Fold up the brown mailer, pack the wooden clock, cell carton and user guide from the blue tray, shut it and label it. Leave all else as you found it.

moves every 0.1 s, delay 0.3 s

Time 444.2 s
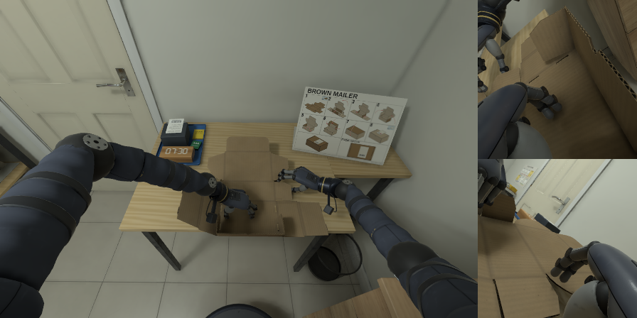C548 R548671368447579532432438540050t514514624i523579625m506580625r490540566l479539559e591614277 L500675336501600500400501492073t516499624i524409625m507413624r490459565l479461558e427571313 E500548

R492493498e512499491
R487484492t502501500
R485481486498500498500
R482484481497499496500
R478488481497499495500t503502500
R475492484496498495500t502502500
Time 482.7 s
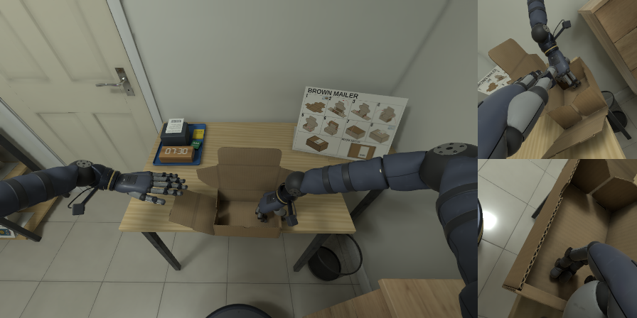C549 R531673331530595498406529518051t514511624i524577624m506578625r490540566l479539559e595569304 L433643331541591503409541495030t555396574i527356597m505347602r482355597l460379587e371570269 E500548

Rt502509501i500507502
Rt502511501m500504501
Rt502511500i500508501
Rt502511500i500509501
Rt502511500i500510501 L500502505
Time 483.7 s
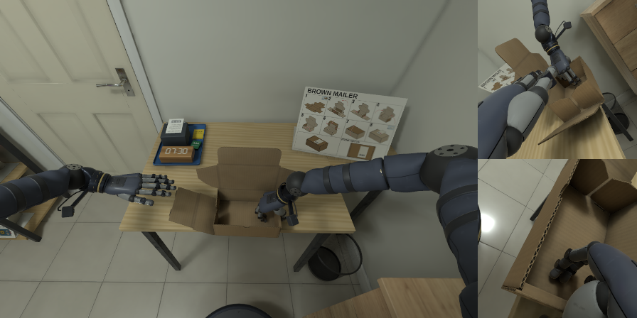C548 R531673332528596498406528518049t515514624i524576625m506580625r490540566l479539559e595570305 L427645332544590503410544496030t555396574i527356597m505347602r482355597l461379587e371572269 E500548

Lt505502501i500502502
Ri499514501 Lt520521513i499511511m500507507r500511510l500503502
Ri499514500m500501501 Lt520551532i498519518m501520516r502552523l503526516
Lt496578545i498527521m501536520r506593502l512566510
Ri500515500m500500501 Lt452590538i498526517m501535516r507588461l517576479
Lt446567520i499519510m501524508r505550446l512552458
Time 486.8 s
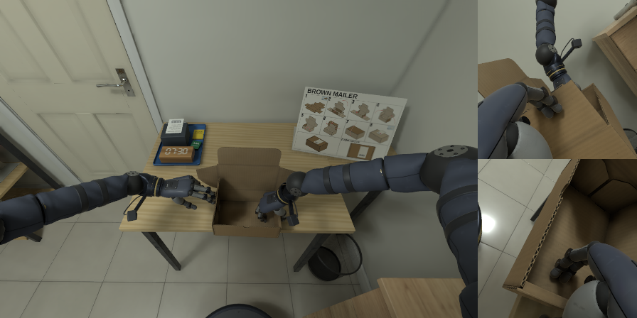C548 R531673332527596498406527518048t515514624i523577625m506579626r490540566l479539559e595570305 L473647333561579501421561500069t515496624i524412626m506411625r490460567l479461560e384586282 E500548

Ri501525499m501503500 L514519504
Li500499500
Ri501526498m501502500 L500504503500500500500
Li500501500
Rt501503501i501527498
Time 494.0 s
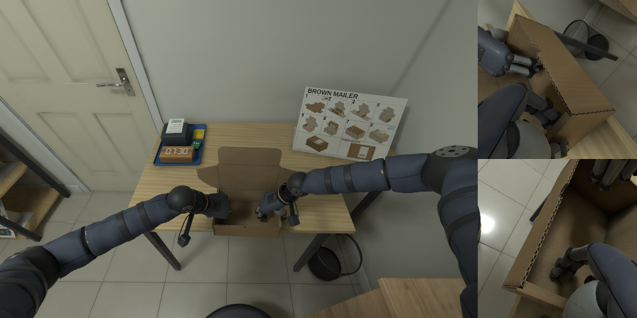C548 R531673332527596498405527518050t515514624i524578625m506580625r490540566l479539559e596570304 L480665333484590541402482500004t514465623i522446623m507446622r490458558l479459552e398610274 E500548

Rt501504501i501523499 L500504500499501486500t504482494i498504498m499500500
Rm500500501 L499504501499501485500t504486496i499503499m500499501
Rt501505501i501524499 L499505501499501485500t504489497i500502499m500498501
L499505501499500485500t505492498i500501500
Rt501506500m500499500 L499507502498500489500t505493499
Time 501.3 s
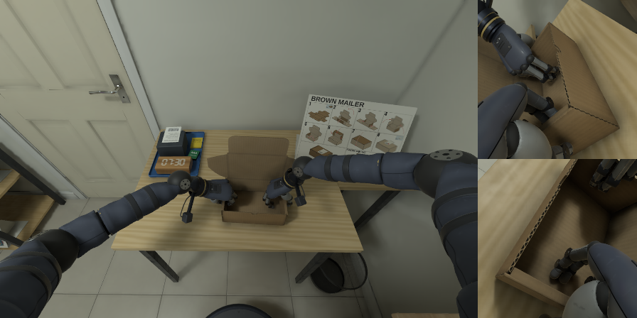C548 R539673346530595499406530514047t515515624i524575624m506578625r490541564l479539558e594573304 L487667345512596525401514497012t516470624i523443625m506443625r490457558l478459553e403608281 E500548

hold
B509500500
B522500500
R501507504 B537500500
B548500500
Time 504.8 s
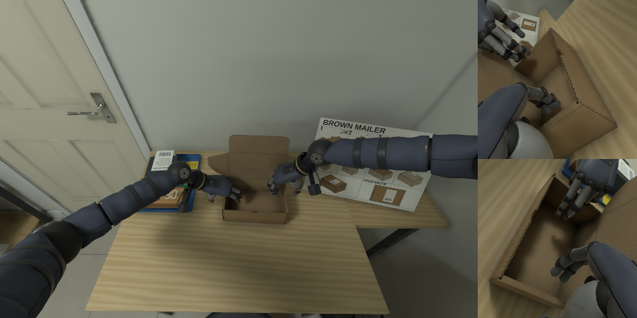C549 R541649344522597505405520524050t515514624i524579625m506579625r490540566l479539559e607558298 L486664345513598512401513502087t515504625i524402625m506402625r490460566l479461558e405606283 E500548

R515489490511511510500 L487475498499492489500
R519488492509511510500 L485486495502490486500
R527486496507513509500 L484491493504490484500
R534484500505515509500 L484492493505489484500
R539482504502516508500 L483494494505488486500
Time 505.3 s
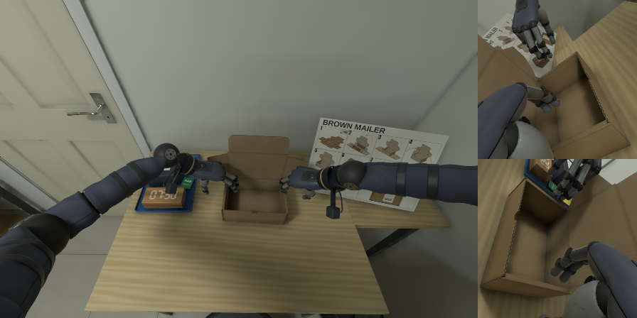C549 R549643339503597523412492546050t515514624i524579625m506579625r490540566l479539559e626560276 L482647345526596504404527492089t515505625i524401625m506401625r490460566l479461559e398601282 E500548

R541482507500517507500 L483495494504487487500
R543481509500517507500 L482497495503485488500
R541483508500516507500 L481500497502484489500
R526489504500510504500 L481501497501483491500
L482501497501482493500
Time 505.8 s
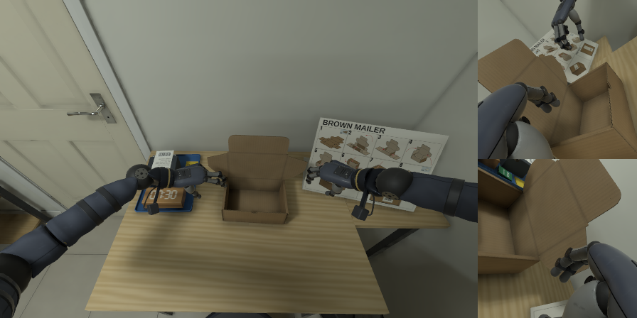C549 R567635341497596527429479567050t515514624i524579625m506579625r490540566l479539559e633560260 L474643342546587518416549477089t515505625i524401625m506401625r490460566l479461559e389605267 E500548

L481500497500482494500
L480500498499482495500
L481500498498481497500
L484500498498482498500
L487499499498485499500e479463512
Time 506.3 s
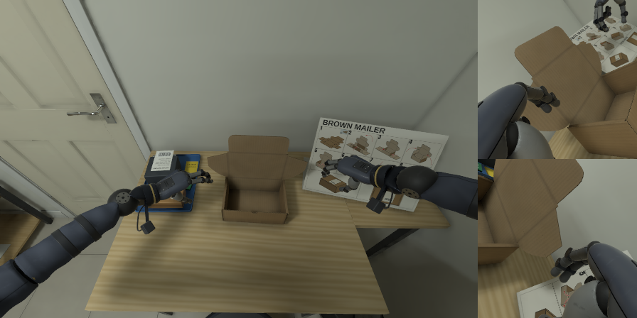C549 R576631343495596527439476575050t515514624i524579625m506579625r490540566l479539559e636558253 L463643341548579537438561451089t515505625i524401625m506401625r490460566l479461559e381605248 E500548

L488500500497488500500e481460520
L486501501497488501500e486467517
L484502500496487501500e491475512
L482501501494485502500
L480501501492483504500
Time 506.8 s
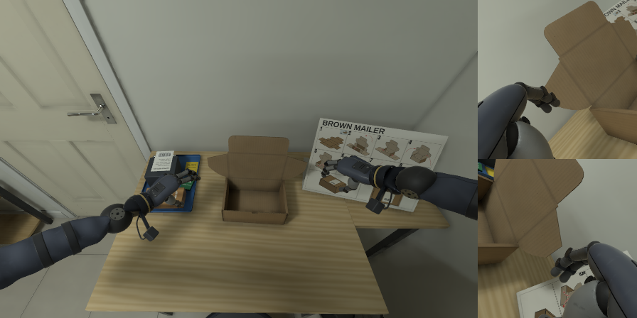C549 R576632343496596527439476575050t515514624i524579625m506579625r490540566l479539559e636558253 L455643341538581545455559433089t515505625i524401625m506401625r490460566l479461559e371589253 E500548

L481502501491484505500
L480502503490485505500
L480502504489486506500
L481502505488486506500
L482503507487487506500
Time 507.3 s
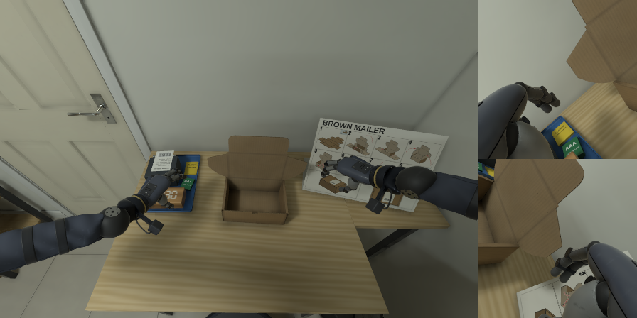C549 R576632343496596528439476575050t515514624i524579625m506579625r490540566l479539559e635558253 L444644342520589541474546415089t515505625i524401625m506401625r490460566l479461559e369579258 E500548

L483504509485488505500
L482504510484489504500
L482505510483491503500
L483506510483492503500
L488517514487494502500e510499521
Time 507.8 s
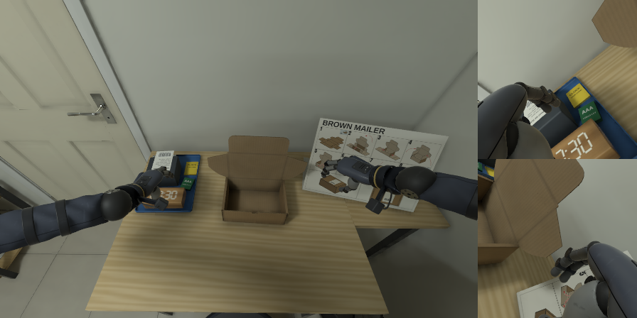C549 R576632343496596528439476575050t515514624i524579625m506579625r490540566l479539559e635558253 L433646345504598520492520402089t515505625i524401625m506401625r490460566l479461559e370575264 E500548

L492533519491496501500e515509523
L496530516e513510517
R500500501 L499514507e506506506
L500502501
hold
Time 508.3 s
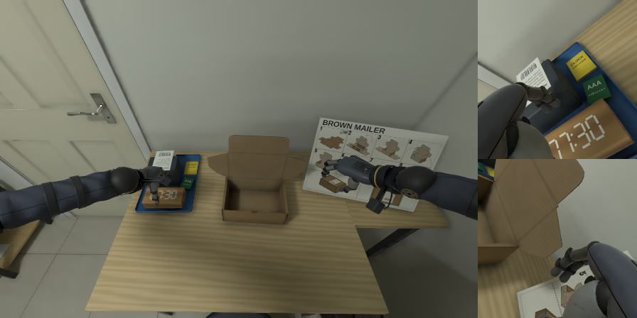C549 R576631343496596527439476575050t515514624i524579625m506579625r490540566l479539559e635558253 L427657352500600499501499400089t515505625i524401625m506401625r490460566l479461559e376576274 E500548

hold
hold
hold
L500499499
L500498498
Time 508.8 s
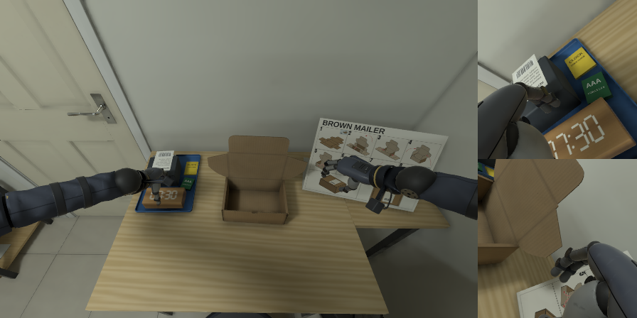C549 R576632343496596528439476575050t515514624i524579625m506579625r490540566l479539559e635558253 L427658352500600500501500400089t515505625i524401625m506401625r490460566l479461559e376577275 E500548

hold
hold
hold
L499512500
L499523500
L499527500
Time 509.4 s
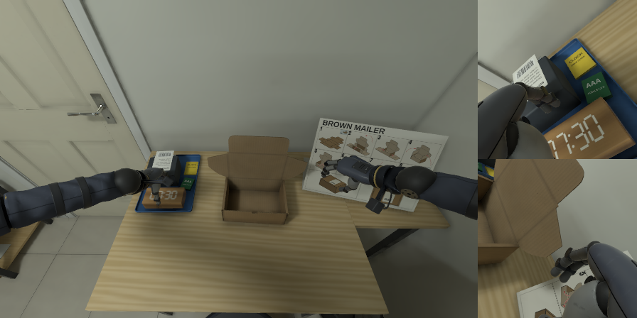C549 R576632343496596528439476575050t515514624i524579625m506579625r490540566l479539559e635558253 L427658352500600500501500400089t515505625i524401625m506401625r490460566l479461559e376576274 E500548

L498524501500501500500
L499520500
L499514501
L499510501
L500504502
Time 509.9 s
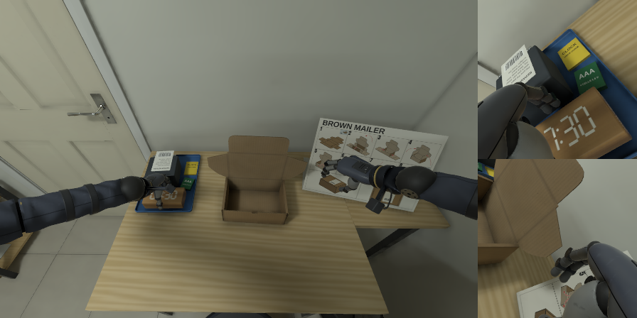C549 R576632343496596528439476575050t515514624i524579625m506579625r490540566l479539559e635558253 L427668352500600500501500400088t515505625i524401625m506402626r490460566l479461559e378581275 E500548

Lm500498499
hold
Lt500496500i500505500m500503499
Li500506500m500505500
Lt500496500i500506500m500505500
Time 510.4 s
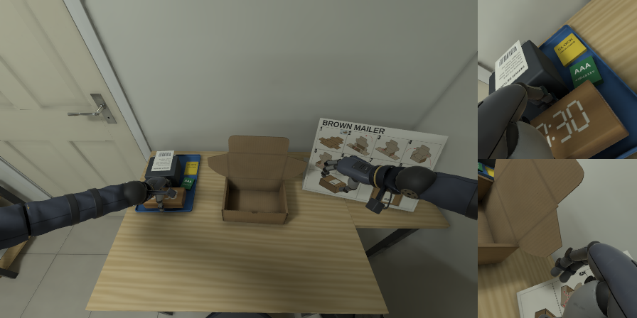C549 R576632343496596528439476575050t515514624i524579625m506579625r490540566l479539559e635558254 L427671352500600501500501400088t515505625i524401625m506402625r490460566l479461559e379584275 E500548

Lt500496500i500506500m500505500
Lt500496500i500506500m500505500
Lt500496500i500506500m500505500
Lt500496500i500501500m500505500
Lt500496500i500499500m500505500
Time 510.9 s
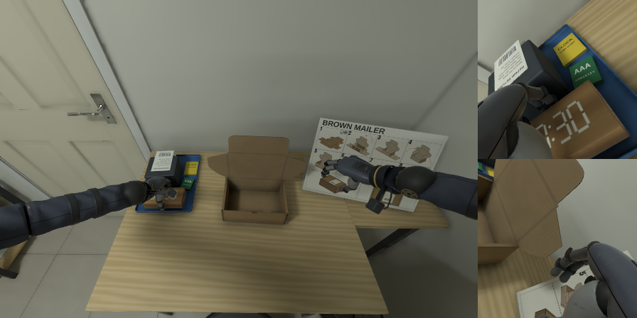C549 R576632343496596528439476575050t515514624i524579625m506579625r490540566l479539559e635558253 L427671352500600501500501400073t515498625i524411625m506410625r490460566l479461559e379584275 E500548

L500500499i500504500m500502500
Lt501484500i499510500m500507499r500499498l500499498
Lt501474498i499515499m500513498r500500497
Lt502470497i499515499m500514497l501500497
Lt502470496i499517499m500516497r500500497l501500498
Lr500500497l501499498
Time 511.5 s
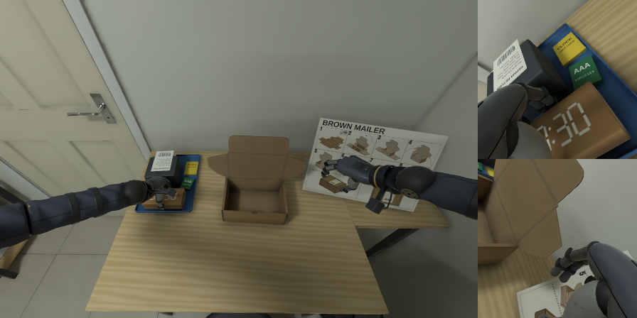C549 R576632343496596528439476575050t515514624i524579625m506579625r490540566l479539559e635558253 L427671352500600500500500400067t515495625i524414625m506414625r490459565l479461558e379583275 E500548

Ll500500498
Lr500500497l500500498
hold
Lr499500497l500499498
hold
hold
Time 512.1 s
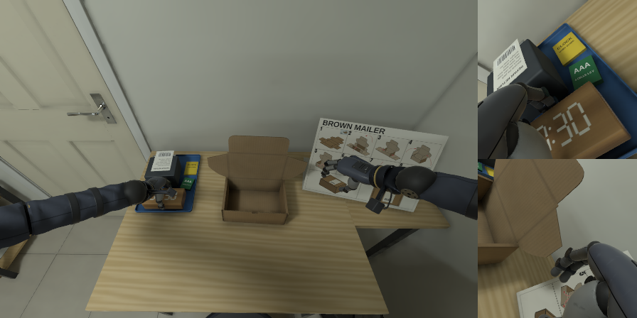C549 R576632343496596527439476575050t515514624i524579625m506579625r490540566l479539559e635558253 L427671352500600500500500400065t515495624i524415625m507414625r491460559l479460554e379583275 E500548

Lr500499499l500499498
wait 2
L500488498r500499499
L500474497
L500459496e487476495
L503451492t502469497r500498499
L515453490500501500500
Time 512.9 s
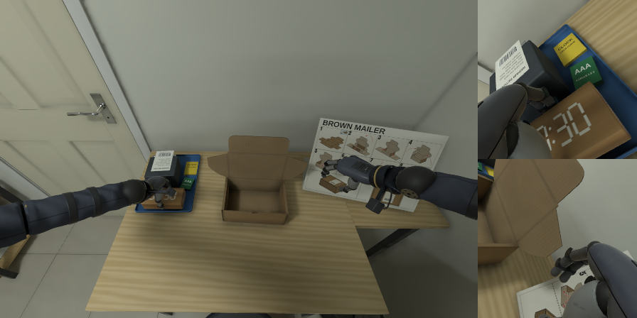C549 R576632343496596527439476575050t515514624i524579625m506579625r490540566l479539559e636558253 L427667351500600500500500400065t515495624i524415625m507415625r490459556l478458551e378581274 E500548

L529462491499502500500
L542476494499503500500
L551488496500503500500
L554496498500502500500e525512529
L554499499e530513531
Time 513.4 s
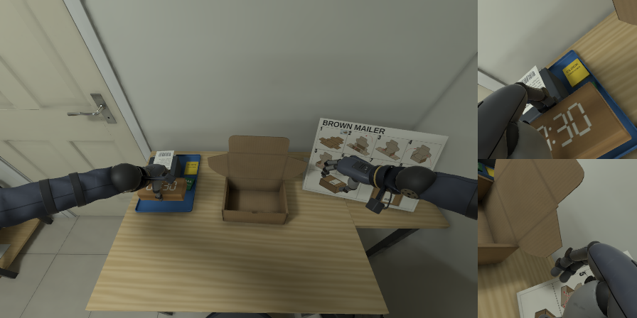C549 R576632343496596528439476575050t515514624i524579625m506579625r490540566l479539559e636558253 L438646347500600500498500400065t515495625i524415625m507415625r490457556l478458551e376574276 E500548

L554500500500501500500e533512531
L554500500
L553500501
L554501500
L554501501e544511523
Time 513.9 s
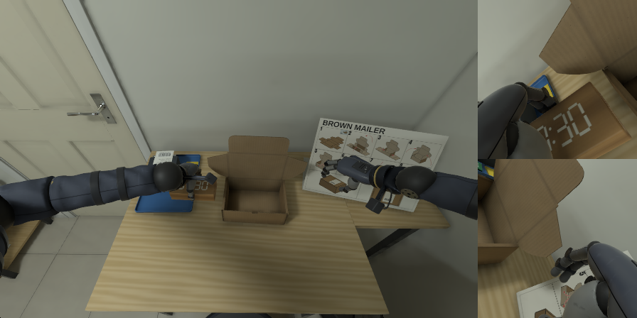C549 R576632343496596527439476575050t515514624i524579625m506579625r490540566l479539559e636558253 L466646347500600500496500400065t515495625i524415625m507415625r490457556l478458551e392581291 E500548

L553501500500501500500e545508521
L553501500e545508517
L553501500e548508514
L554501501e550506512
L550500500e547504508
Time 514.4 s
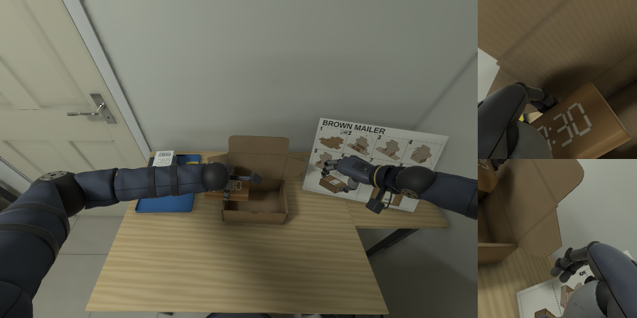C549 R576632343496596527439476575050t515514624i524579625m506579625r490540566l479539559e635558253 L495647347500600499495499400065t515495625i524415625m507415625r490457556l478458551e416587303 E500548

L531499500
L510499500
L499500499
L498499499500501499500
hold
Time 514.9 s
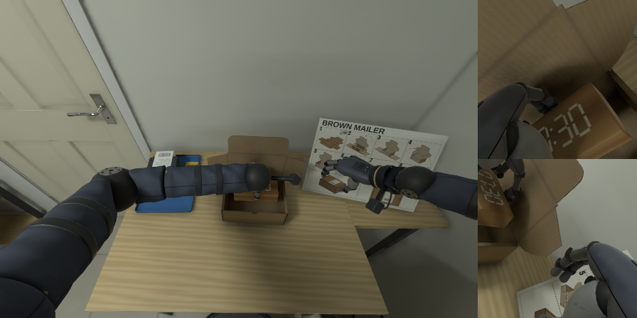C549 R576632343495596527439476575050t515514624i524579625m506579625r490540566l479539559e635558253 L514647347499600499495499400065t515495625i524415625m507415625r490457556l478458551e434589306 E500548

hold
L500515499
L499531499
L499538498
L499535499e506513493
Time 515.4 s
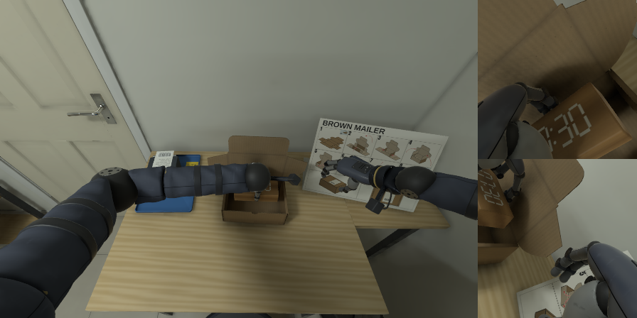C549 R576632343496596527439476575050t515514624i524579625m506579625r490540566l479539559e635558253 L515650347500600499494499400065t515495625i524415625m507415625r490457556l478458551e434591306 E500548

L500532499e506511494
L500527500501500500500e506511494
L500520499e505509495
L500512500e503505497
L499506500
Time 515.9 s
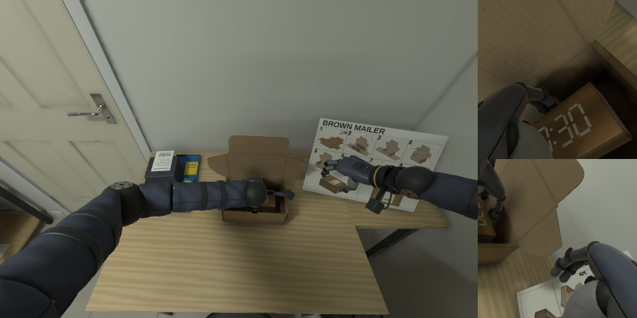C549 R576632343496596527439476575050t515514624i524579625m506579625r490540566l479539559e635558253 L515668347500600499494499400065t515495625i524415625m507415625r490457556l478458551e437598301 E500548

Lt502469496i499515499m499514498
hold
hold
L499502500t501484500i500507500m500507500
Lt500500501i500501500m501500500
Lt500502500i500499500m500499500
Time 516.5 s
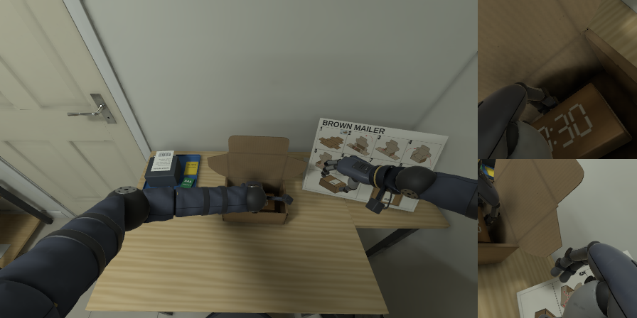C549 R576632343496596528439476575050t515514624i524579625m506579625r490540566l479539559e635558253 L515671347500600500494500400066t515496625i524415625m507415625r490457556l478458551e438599301 E500548

Lt500502500i500497500m500497500
Lt500503500i500496500m500496500
Lt500506500i500491500m500491500r500501502l500501501
Lt500504500r500504503l501502505
Lt500501500r500501505l500501504
Lr500501504l501502504
Lr499499505l500501504
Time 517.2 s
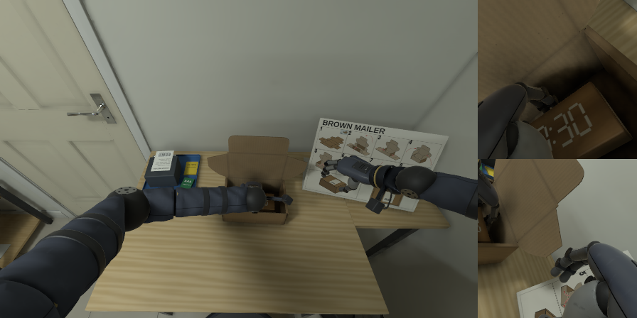C549 R576632343496596527439476575050t515514624i524579625m506579625r490540566l479539559e635558253 L514672347500600500494500400080t515503625i524407626m507407625r490458557l478459551e438600301 E500548

L500495500r500501505l501501504
L500486500
L500474500r500500502
L500464500r500500501l500500501e493484510
L500467500
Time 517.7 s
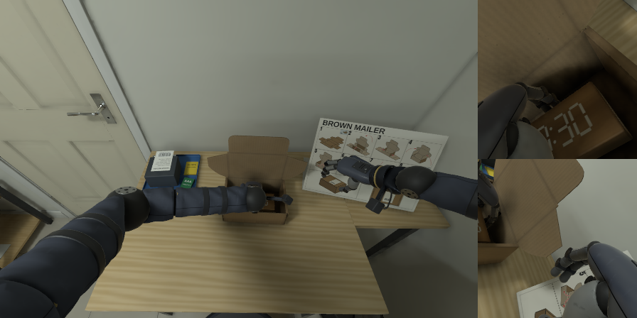C549 R576632343496596527439476575050t515514624i524579625m506579625r490540566l479539559e635558253 L514671347500600500494500400083t515502625i524405625m507405625r490459563l479461558e438599301 E500548

L500483500
hold
L500500500
hold
L496490500500501500500t500509498i499494500m499491500
